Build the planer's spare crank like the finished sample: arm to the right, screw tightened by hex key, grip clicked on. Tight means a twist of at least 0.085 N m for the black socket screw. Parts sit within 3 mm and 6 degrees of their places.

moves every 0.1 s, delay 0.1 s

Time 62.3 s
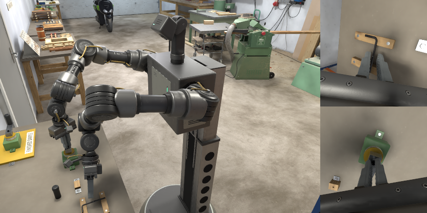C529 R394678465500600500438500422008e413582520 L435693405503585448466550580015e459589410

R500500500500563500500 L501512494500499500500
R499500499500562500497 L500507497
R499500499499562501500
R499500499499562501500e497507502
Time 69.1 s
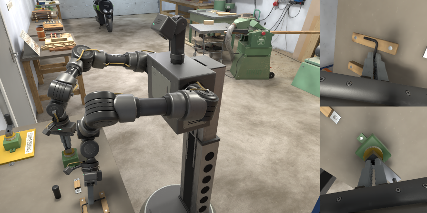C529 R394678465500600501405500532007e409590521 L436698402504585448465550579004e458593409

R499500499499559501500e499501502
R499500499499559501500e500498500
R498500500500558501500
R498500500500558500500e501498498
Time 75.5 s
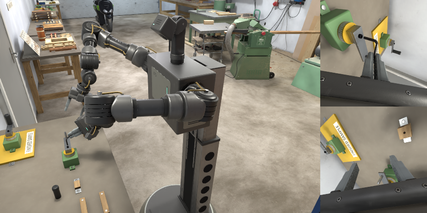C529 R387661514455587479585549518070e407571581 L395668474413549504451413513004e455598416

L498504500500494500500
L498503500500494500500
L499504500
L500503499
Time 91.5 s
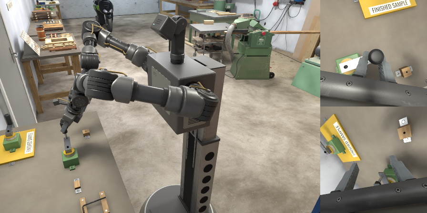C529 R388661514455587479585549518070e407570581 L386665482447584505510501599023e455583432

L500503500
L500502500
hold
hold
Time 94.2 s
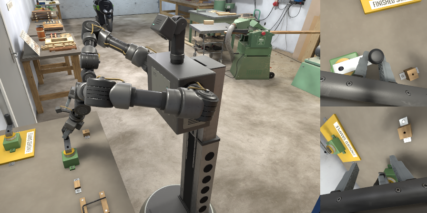C529 R387661514455587479585549518070e407570581 L386675482445584506510500599023e453590431

hold
hold
hold
hold
L501499500
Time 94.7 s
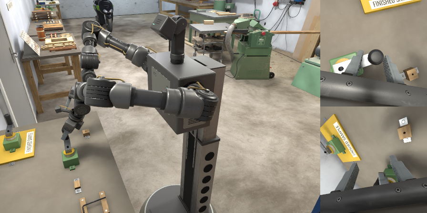C529 R387661514455587479585549518070e407570581 L386675482446584506510500599046e453590431

L503494500
L505487500
L510475499
L516465498500500499524e510468495
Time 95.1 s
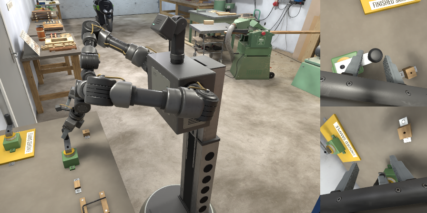C529 R387661514455587479585549518070e407570581 L387672482446584505510500599046e453588431

L522458497e513463492
L527456497499500500500
L530460497
L530465497
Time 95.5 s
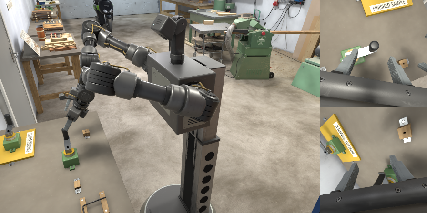C529 R388661514455587479585549518070e407570581 L397654481446584505510501599070e459572427

L524475497
L517484498
L508493499
hold
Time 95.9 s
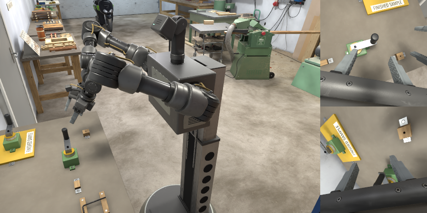C529 R388661514455587479585549518070e407570581 L404647481446584505510501599070e463567425

hold
L500500500
hold
hold
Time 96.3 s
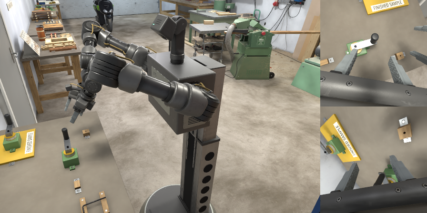C529 R387661514455587479585549518070e407570581 L404647480446584505510501599070e463566424

hold
hold
hold
hold
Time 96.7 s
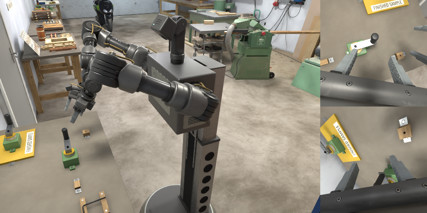C529 R387661514455587479585549518070e408570581 L404647481446584505510501599070e463566424

hold
hold
hold
hold
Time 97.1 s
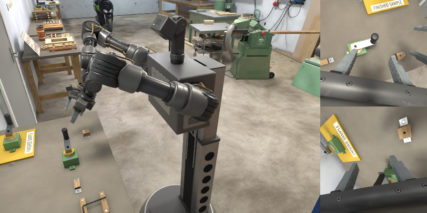C529 R387661514455587479585549518070e407570581 L404647481446584505510501599070e463566424

done
